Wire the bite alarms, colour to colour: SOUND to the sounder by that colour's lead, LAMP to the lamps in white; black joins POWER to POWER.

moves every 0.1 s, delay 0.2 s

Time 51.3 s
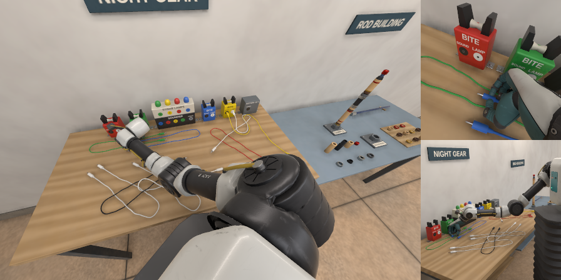C550 R397653374464592483472507596000t518534607i519554609m507544569r490540560l479540554e476604299 E449549

hold
Rm500500497l500501498
Rr500501499l500501499
Rt501511494i502489493m500500501r500500501l500500501
Rt500504498i500499497m500500506r500499504l501499503
Rt500499499i499506498m499501508r500499508l500499506
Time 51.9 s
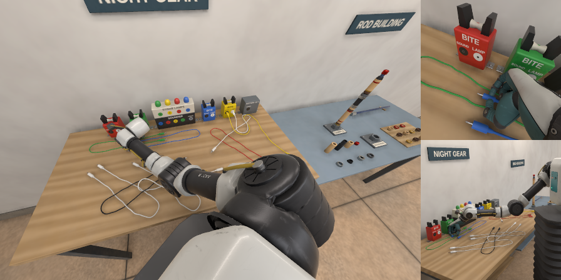C550 R397653374464592483472507596000t518534607i519554609m507544564r490541557l478541552e476604299 E449549

Ri499507499m499500506l500499505
Rt500498500i499507500m500500505
Rm500500502r500500502l500500502
R501500498503502501500i499504501m500500501
R501501497505503501500
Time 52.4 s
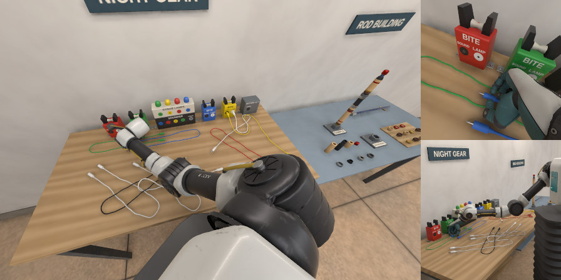C550 R397653374464592483472507596006t518532606i518562607m506544574r490540565l478539558e476604299 E449549

hold
R500500497502501500500t500501500
Rt500504499i500496499m500500499r500500499
Rt500507497i501493497m500500497r500500497l501500497
Rt501509496i502490496
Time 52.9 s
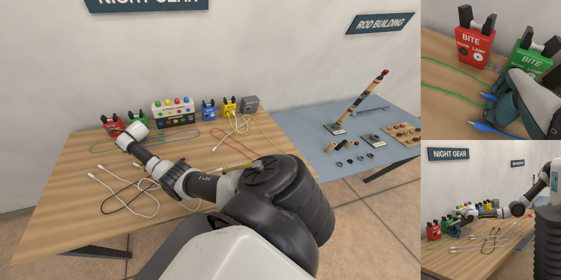C550 R397654373463592489475502597007t518532606i518564608m506544574r491540566l478539559e476606297 E449549

Rt501508496i502492496m500500497r500500497
Rt501508497i501492497m500500497r500500497l501501498
Rm500500497l501501498
Rt500508496i501491496m500500497r500500497l500500498
Rt501509496m500500497l500500498
